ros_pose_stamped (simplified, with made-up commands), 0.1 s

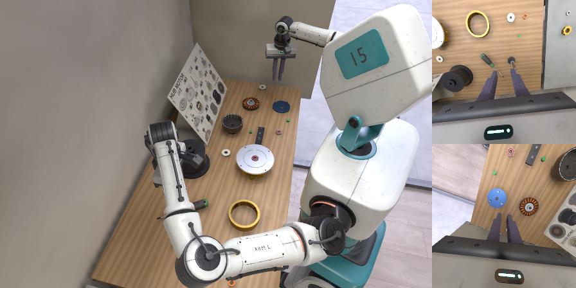R 523 -498 163, 0 0 -100, 84 55 0, 16. L 455 303 269, 0 0 -100, -35 94 0, 38. Base. Camera 54 625 1052, 40 -52 -75, -82 -57 -4
right_pose: {position: {x: 0.5228, y: -0.4977, z: 0.1627}, orientation: {x: -0.477, y: -0.879, z: -0.002, w: 0.000}}
right_gripper: {position: 0.0157}
left_pose: {position: {x: 0.4549, y: 0.3033, z: 0.2695}, orientation: {x: 0.178, y: -0.984, z: 0.002, w: 0.001}}
left_gripper: {position: 0.0385}
base: {forward: 0.0000, left: 0.0000, turn_left: 0.000}

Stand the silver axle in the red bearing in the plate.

right_pose: {position: {x: 0.5225, y: -0.4975, z: 0.1625}, orientation: {x: -0.477, y: -0.879, z: -0.002, w: 0.000}}
left_pose: {position: {x: 0.4543, y: 0.3309, z: 0.2415}, orientation: {x: 0.178, y: -0.984, z: 0.000, w: 0.001}}
base: {forward: -0.0001, left: 0.0000, turn_left: 0.000}
